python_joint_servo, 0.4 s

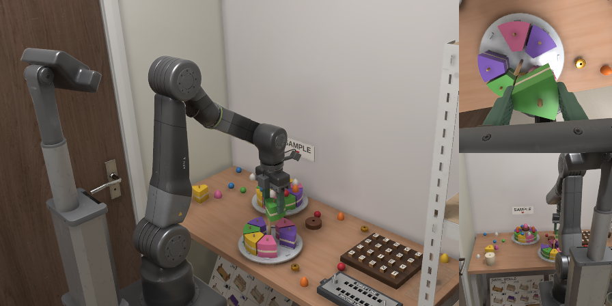R joints -4 20 103 0 57 10, 441 -41 171, 0 0 -100, -11 -99 0, 53. Torso joints 493. Base. Camera -555 -1050 999, 58 70 -41, 75 -66 -7
arm.servo_j([-0.063, 0.355, 1.796, 0.004, 0.987, 0.169])
arm.gripper.move(0.053)
torso.move(0.493)
base.move(0.000, 0.000, 0.000)

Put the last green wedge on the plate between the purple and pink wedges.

arm.servo_j([0.004, 0.459, 1.824, 0.003, 0.859, 0.109])
arm.gripper.move(0.044)
